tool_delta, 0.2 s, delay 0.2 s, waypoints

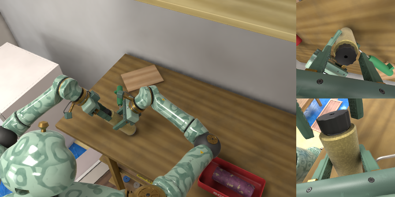R -189 902 644, -72 69 -7, -9 1 100, 52. L -223 837 642, 55 84 4, -42 23 88, 59. Base. Camera 1778, -4 76 65, 100 6 0

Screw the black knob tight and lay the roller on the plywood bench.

R499501500500502500490 L500500500500500519464 B500500500
